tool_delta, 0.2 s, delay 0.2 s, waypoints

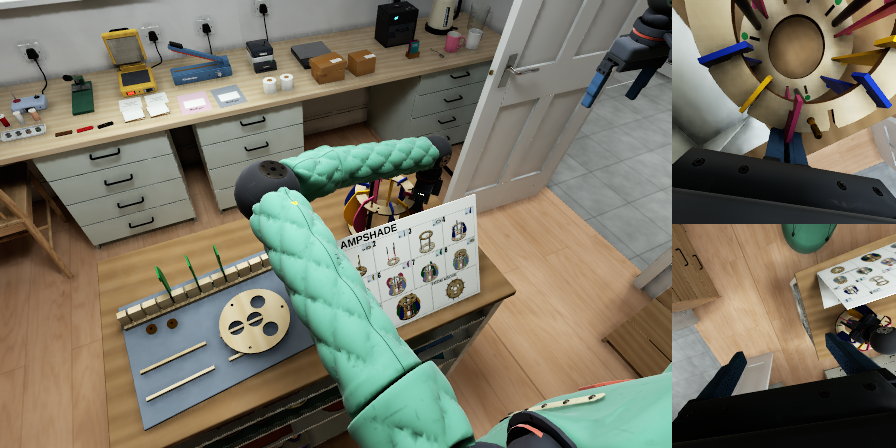R 602 434 745, 0 100 0, -95 0 -31, 110. L 273 840 792, -1 100 0, 36 0 93, 3. Base. Camera 970, 2 76 65, 100 -3 0

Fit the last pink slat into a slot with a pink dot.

R500500500 L500500505500500500497 B500500500
